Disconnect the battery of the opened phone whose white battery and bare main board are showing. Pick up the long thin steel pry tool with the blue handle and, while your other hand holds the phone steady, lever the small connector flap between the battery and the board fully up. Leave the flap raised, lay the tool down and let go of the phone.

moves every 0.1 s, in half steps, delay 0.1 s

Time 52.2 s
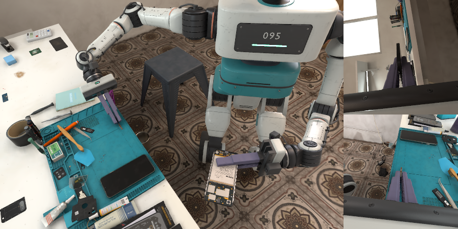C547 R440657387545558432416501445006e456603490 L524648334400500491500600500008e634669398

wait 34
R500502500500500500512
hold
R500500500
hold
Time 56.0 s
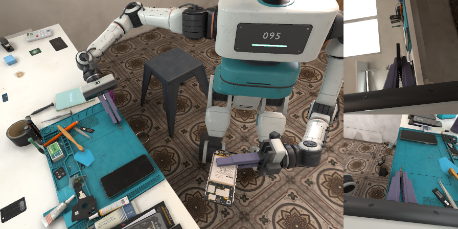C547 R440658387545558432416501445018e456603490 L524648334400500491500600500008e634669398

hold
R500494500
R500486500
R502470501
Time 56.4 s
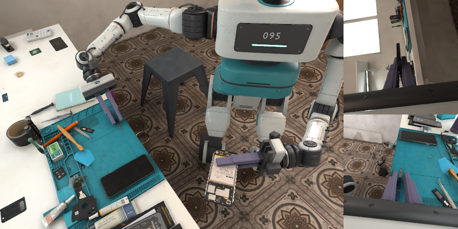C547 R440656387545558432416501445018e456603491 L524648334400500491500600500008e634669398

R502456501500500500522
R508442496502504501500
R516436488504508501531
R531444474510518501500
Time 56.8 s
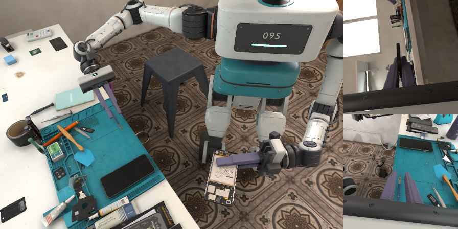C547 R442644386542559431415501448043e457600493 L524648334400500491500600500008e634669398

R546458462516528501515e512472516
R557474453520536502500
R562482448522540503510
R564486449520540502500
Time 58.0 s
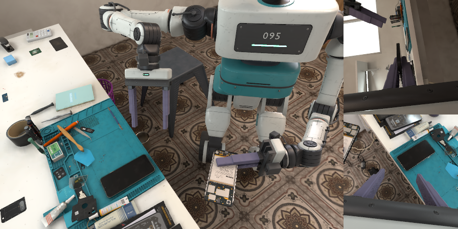C547 R478633358491586450402502521089e438596447 L524648334400500491500600500008e634669398

R573498448508516500500e520552316
R583500444506510502500e538532332
R588506442e548504360
R589508438e546478389
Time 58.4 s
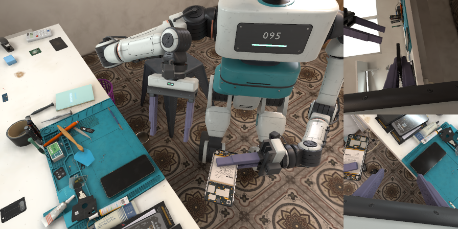C547 R496634345486588455404500529089e445603411 L524648334400500491500600500008e634669398

R587506437e549462404
R586506439e555464412
R586508439e561468419
R581512444
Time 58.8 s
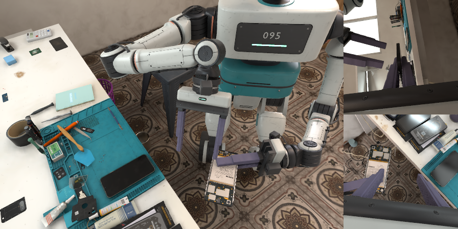C547 R515635332486588455404500529089e458595391 L524648334400500491500600500008e634669398

R570514451
R551522466
R532528479
R514528490
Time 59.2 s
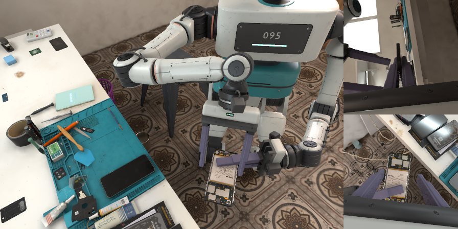C547 R526640324486588455404500529089e467596381 L524648334400500491500600500008e634669398

R503524497500500500500
R500514500
hold
hold
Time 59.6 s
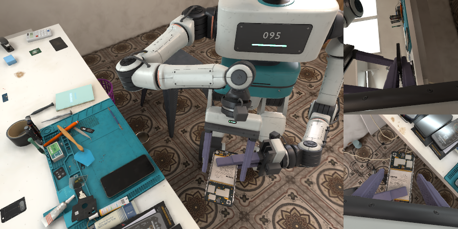C547 R527643323486588455404500529089e468598381 L524648334400500491500600500008e634669398

hold
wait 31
R500504500
R500508500
R500510500
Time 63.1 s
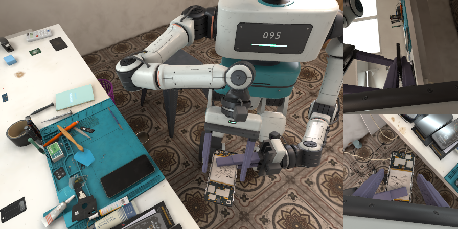C547 R527644323486588455404500529089e468599381 L524648334400500491500600500008e634669398

R500512500
R500514500
R498514499
R498510499
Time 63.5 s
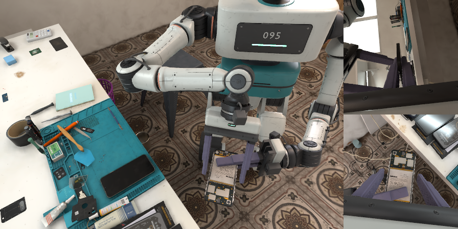C547 R526647323486588455404500529089e468600382 L524648334400500491500600500008e634669398

R500508500
hold
hold
R500500500500500500471
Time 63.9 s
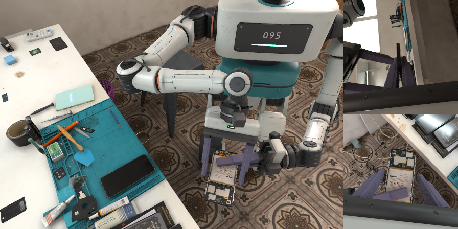C547 R526648323486588455404500529089e467601382 L524648334400500491500600500008e634669398

hold
hold
hold
hold
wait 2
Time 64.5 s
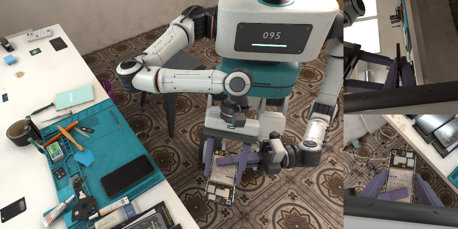C547 R526648323486588455404500529074e467601382 L524648334400500492500600500008e634669398

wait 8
L500500500500500500518
hold
hold
hold
hold
hold
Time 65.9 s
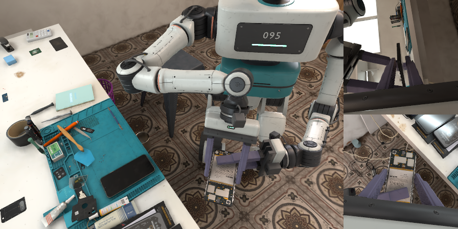C547 R526648323486588455404500529074e467601382 L524648334400500492500600500026e634669398

L504500501
L512500502
L527500502
L545500504
L561500507
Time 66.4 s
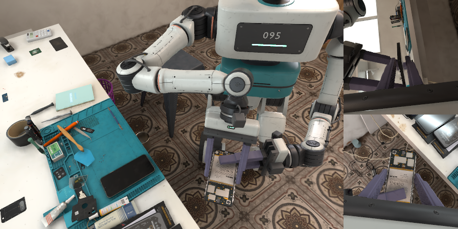C547 R526648323486588455404500529074e467601382 L528648334400500491500600500026e638669400

R497498501500498500500 L575500507e545502525
R492498506500496500500 L582500507
R479498512500492500500 L584500507
R463500518500486500500 L580500506
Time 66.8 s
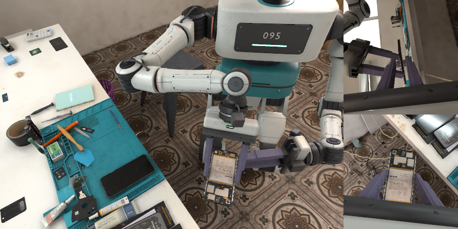C547 R525648324487588455404500527074e464601384 L545648336400500491500600500026e650669405

R444500524500480500500 L572500506
R432500531500476500500 L557500505
R426500535500474500500 L539498504
R423500537502474501500 L522498503
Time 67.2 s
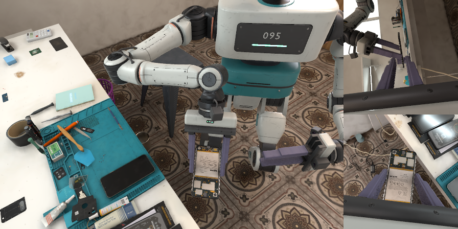C547 R512648329495588453401500511074e450601402 L560648337400500491500600500026e657667409

R423500537502472501500
R423500537500472500500
R423500539500472500500
R423500537499472502500
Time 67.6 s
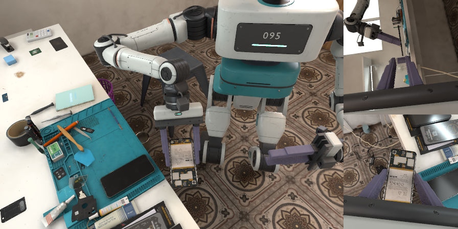C547 R495648338505588453401500490074e440599426 L562648337400500492500600500026e658667410

R423500537499474502500
R423500537502474501500
R423500539502472501500
R423500537499472502500
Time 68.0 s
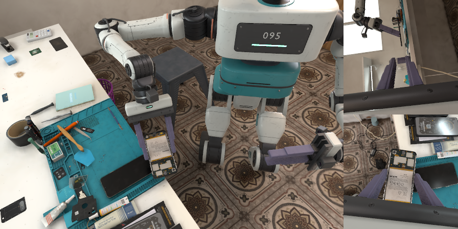C547 R478648346515588455405501470074e438595447 L561648337400500492500600500026e658667410

R423500537499472502500
R423500537499472502500
R425502537500474500500
R432506535502478501500
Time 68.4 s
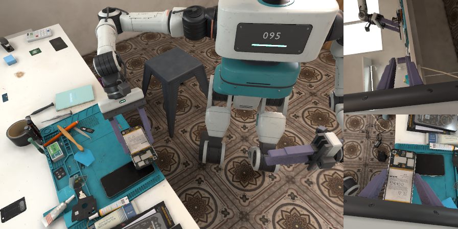C547 R461648354524588459413500450074e440592458 L561648337400500492500600500026e658667410

R438512531501484503500
R445516527499490502500
R450518524
R456520520
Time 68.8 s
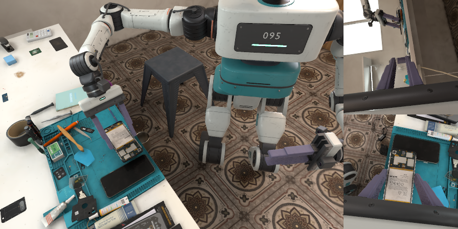C547 R448651361528588462419500441074e441591461 L561648337400500492500600500026e658667410

R464522516e500504506
R470520514e499506504
R481516509
R490512505
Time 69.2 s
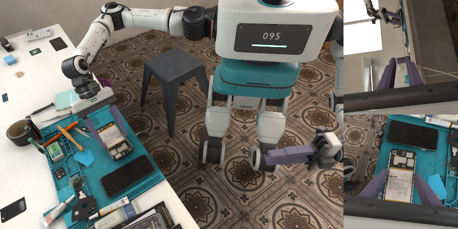C547 R441656364528588462419500441074e441591463 L561648337400500492500600500026e658667409

R497512503
R500508500
R500506500
hold
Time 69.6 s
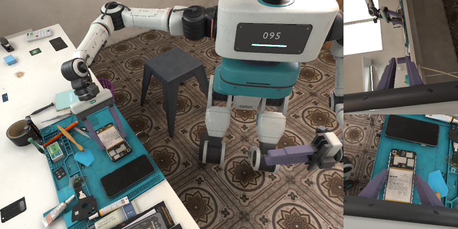C547 R440658364528588462419500441074e441591462 L561648337400500492500600500026e658667410

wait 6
R500498500500500500515
hold
hold
hold
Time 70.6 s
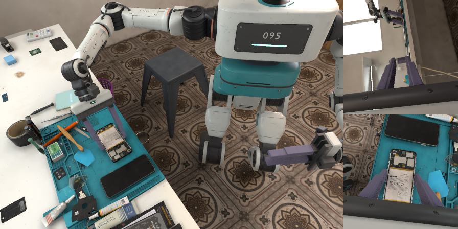C547 R440658364527588462419500442076e441591462 L561648337400500492500600500026e658667410

hold
hold
R500498500
R500494500
R500488500
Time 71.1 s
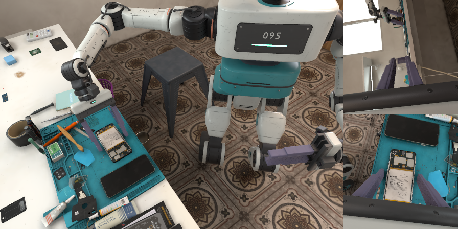C547 R440658364527588462419500441089e441591462 L561648337400500492500600500026e658667410

R500482500
R499472504
R495462509
R491452516
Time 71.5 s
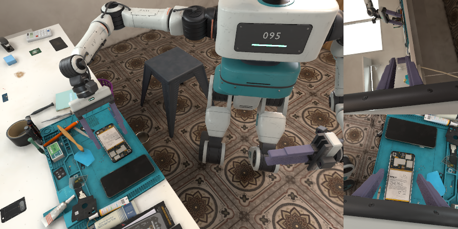C547 R440653365527588462419500442089e441591464 L561648337400500492500600500026e658667410

R485448522
R481446526
R482448524
R485458520
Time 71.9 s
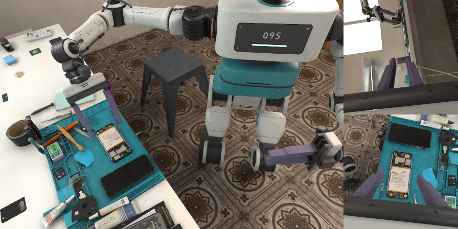C547 R436641370527588461419500442089e442590467 L561648337400500492500600500026e658667410

R489472513
R495484509
hold
hold
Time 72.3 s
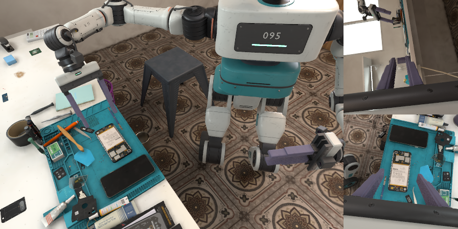C547 R434636373527588462419500442089e443589467 L561648337400500492500600500026e658667410

hold
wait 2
R498502499
hold
hold
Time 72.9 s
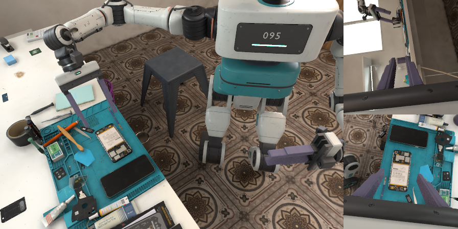C547 R434636373527588462419500442089e443589467 L561648337400500492500600500026e658667410

hold
hold
hold
hold
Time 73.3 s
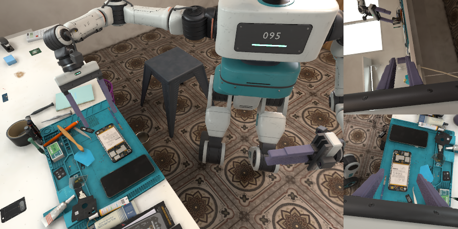C547 R434636373527588462419500442089e443589467 L561648337400500492500600500026e658667410

hold
hold
hold
hold
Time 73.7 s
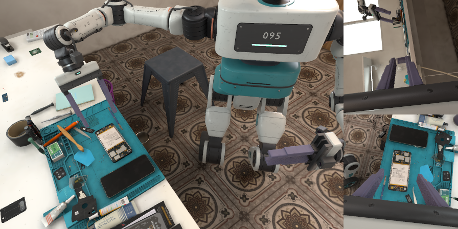C547 R434636373527588462419500441089e443589467 L561648337400500492500600500026e658667410

done
